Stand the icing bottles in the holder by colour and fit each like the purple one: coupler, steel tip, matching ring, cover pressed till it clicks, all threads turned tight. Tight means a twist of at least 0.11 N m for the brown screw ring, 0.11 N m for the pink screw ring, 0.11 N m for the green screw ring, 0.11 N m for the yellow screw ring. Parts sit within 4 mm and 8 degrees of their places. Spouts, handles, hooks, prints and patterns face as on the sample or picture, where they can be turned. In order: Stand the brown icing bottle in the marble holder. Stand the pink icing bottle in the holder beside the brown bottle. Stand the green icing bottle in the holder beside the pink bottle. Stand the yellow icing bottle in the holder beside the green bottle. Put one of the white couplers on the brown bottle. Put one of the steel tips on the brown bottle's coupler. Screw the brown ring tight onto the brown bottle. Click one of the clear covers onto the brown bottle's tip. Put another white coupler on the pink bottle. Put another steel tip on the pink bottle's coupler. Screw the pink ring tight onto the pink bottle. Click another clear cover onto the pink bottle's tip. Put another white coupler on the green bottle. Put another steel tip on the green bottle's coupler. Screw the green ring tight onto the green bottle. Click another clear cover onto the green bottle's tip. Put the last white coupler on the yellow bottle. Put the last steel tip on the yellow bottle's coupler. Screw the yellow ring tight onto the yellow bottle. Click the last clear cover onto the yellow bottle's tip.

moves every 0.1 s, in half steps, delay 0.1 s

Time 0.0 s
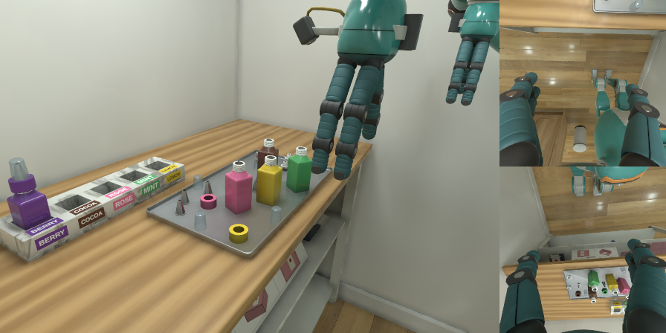C523 R602521399500600500443500418127t500425646i512574647m488574647e636477463 L530528334501600500556500583126t500575645i512426647m488426647e539484261

hold
R502494499e492506502 L500492500
R502478499501500502500e480506501 L502476499501500502500e492498502
R502460499e479494500 L504458498e489490501
R501446497501500502500e486480494 L503448496501500502500e492478502
R503442496e491474491 L502442499e496472505
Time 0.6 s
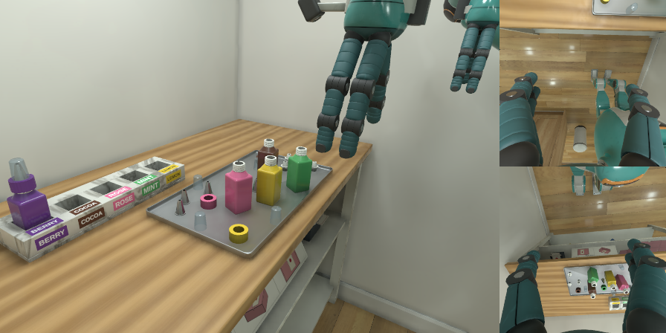C523 R602513399498600501443500418127t500425646i512574647m488574647e632475463 L531519333499600500557500582126t500575645i512426647m488426647e538481261

R504450498e497474490 L500448500e497472506
R500460500e504474491 L500458500e500472504
R498468501e507478492 L500468500e500478504
R496476502e507488492 L498478501e497488506
R495488503499500498500e508496494 L495490503499500498500e496496509
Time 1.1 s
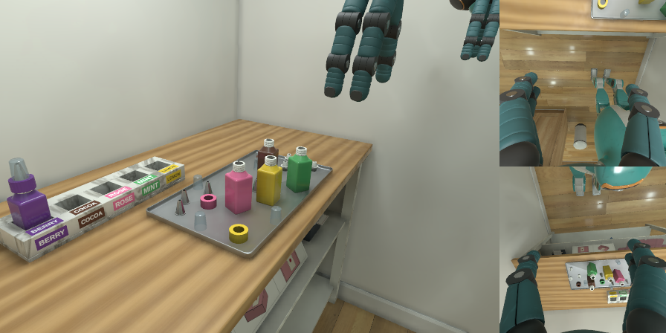C523 R602502399499600501443500418127t500425646i512574647m488574647e633469460 L531508333499600501557500582126t500575645i512426647m488426647e537475263

R496502505498500496500e504508498 L495506503498500496500e494510510
R497510504e496514502
R498502501
hold
hold
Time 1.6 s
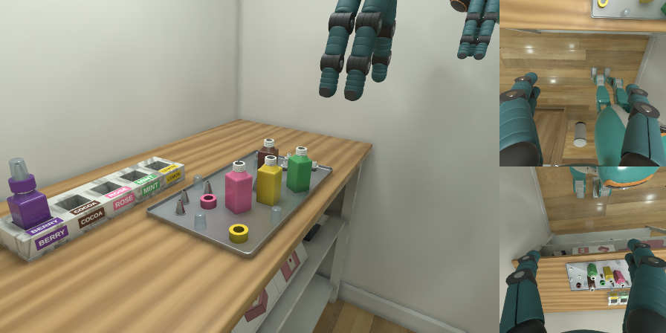C523 R601502399500600500443500418127t500425646i512574647m488574647e633470460 L530509334501600500557500582126t500575645i512426647m488426647e537477264

B501501498
L500500500 B504503490
B508507477
B512511464
B516515453
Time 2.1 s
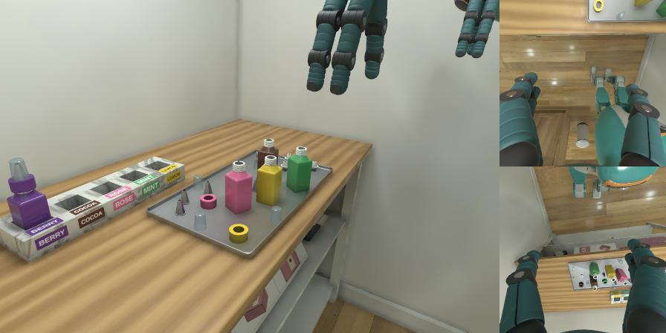C523 R602502402500600500438500421127t500425646i512574647m488574647e637470460 L526509341501600500562500579126t500575645i512426647m488426647e528477271

B521518443
B524520436
B526522430
B527523425
B527523424
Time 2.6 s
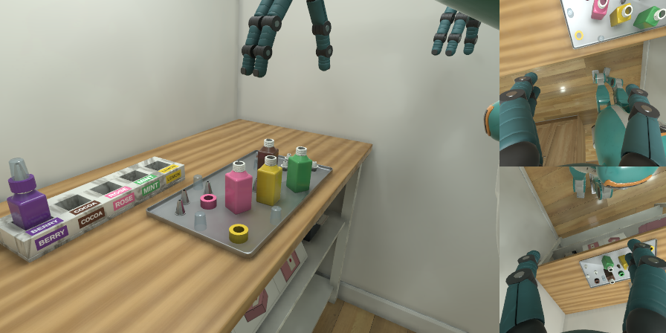C523 R601502411500600500421500439127t500425646i512574647m488574647e650470459 L513509370501600500579500561126t500575645i512426647m488426647e498477302

B527522425
B526521428
B525520433
B522519439
B518516448
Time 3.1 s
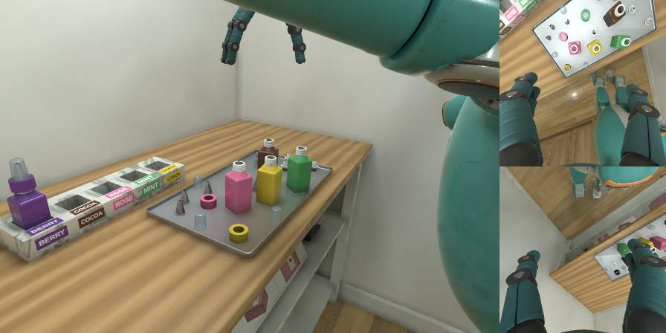C523 R603502421500600500408500462127t500425646i512574647m488574647e663470454 L508509405501600499592500538126t500575645i512426647m488426647e475477343

B514513459
B511509470
B506505483
hold
hold
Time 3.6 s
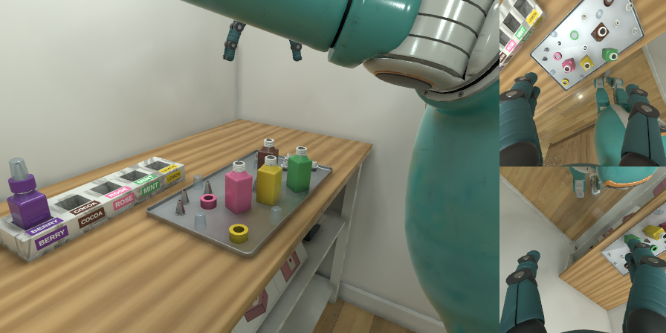C523 R605502424500600500404500471127t500425646i512574647m488574647e668470452 L508509418501600499596500529126t500575645i512426647m488426647e470477359

hold
hold
hold
hold
hold
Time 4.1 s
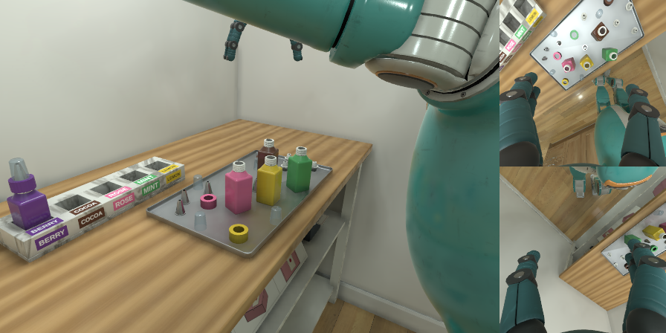C523 R605502424500600500404500471127t500425646i512574647m488574647e668470452 L508509417500600499596500529126t500575645i512426647m488426647e470477359

hold
R500500500 L502506504500492500500t500493500i500507500m500507500
L501512506501484502500t500488500i500512500m500512500
L503516510501478502500t500488500i500512500m500512500
L504520512500472500500t500491500i500511500m500511500
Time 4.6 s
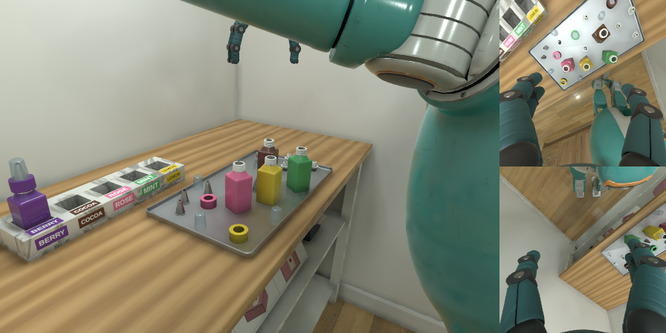C523 R605502424500600500404500471127t500425646i512574647m488574647e668470452 L509511418500600500592500539111t500565646i512437647m488437647e470477359

L503524514500466500500t500493500i500511500m500511500
L504524516500464500500t500495500i500511500m500511500
L504524516502462499500t500495500i500511500m500511500
L504526516502462499500t500494500i500511500m500511500
L506526515500464500500t500492500i500511500m500511500
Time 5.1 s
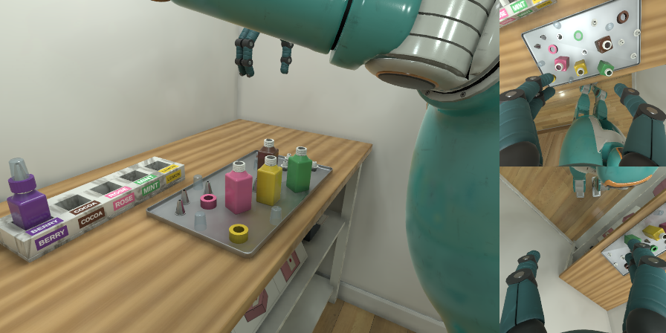C523 R605502424500600500404500471127t500425646i512574647m488574647e668470452 L510517422500600500574500567086t500556646i512452647m488452647e470479362

L506524515500464500500t500491500i500511500m500511500
L504524516500464500500t500491500i500505500m500505500
L504526516500464500500t500491500i500505500m500505500
L504526516500464500500t500491500
L505526513500462500500t500503500i500501500m500501500
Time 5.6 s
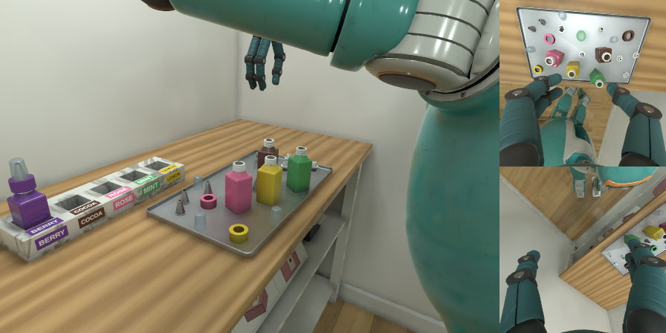C523 R605502424500600500404500471127t500425646i512574647m488574647e668470452 L511524427500600499547500588063t500542646i512463647m488463647e471482366

L503524514503462501500t500492499i500509499m500509499
L504524516503464501500t500497500i500501500m500501500
L506526515500464500500t500490499i500506499m500506499e504502512
L506526515500464500500t500499500i500496500m500496500
L504524516500464500500i500497500m500497500
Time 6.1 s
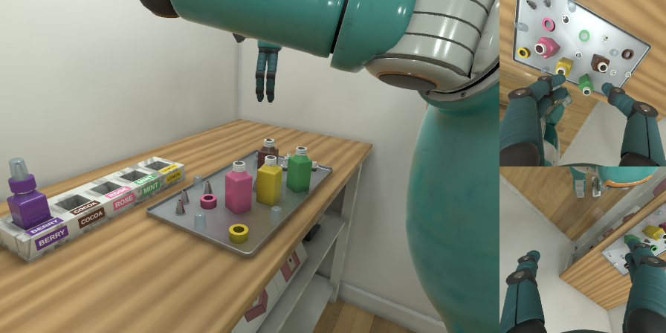C523 R605502424500600500404500471127t500425646i512574647m488574647e668470451 L513531431499600500514500599051t500536646i512467646m488467646e472483369

L504526516500464500500
L503526514500464500500
L503524514502464499500
L506524515502464499500
L506524515500462500500
